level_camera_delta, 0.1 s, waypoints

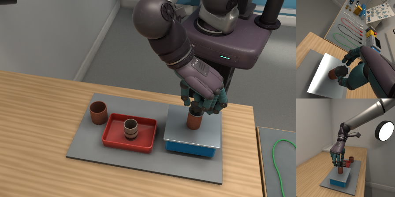R 127 462 425, 0 100 0, 95 0 -31, 38, tips 15 20 124, 24 74 126, 6 74 125, -10 40 66, -22 39 60. Camera 609, 1 72 69, 100 -2 0

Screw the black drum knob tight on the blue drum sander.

R499502501501400500501t500500500m500500500r500501499l500500500
